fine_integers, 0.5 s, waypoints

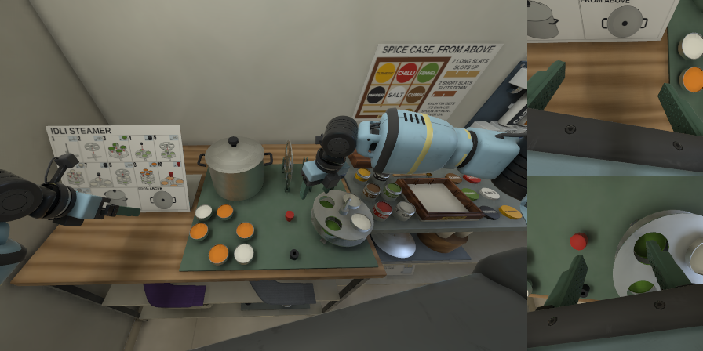R 494 -247 134, 9 4 -99, 11 -99 -3, 70. L 530 304 163, 46 -22 -86, -43 -90 0, 110. Base. Head -12 45. Camera 165 -17 572, 69 -15 -71, -21 -98 0
49370,-24659,13388,-30985,-1716,-1501,7015,53038,30391,16311,28516,-6442,7773,11000,0,0,0,-2105,7834

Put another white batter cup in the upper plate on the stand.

53183,-5762,10503,-30134,-5924,-2783,7015,53037,30393,16273,28508,-6444,7768,11000,-23,8,2,-2106,7825
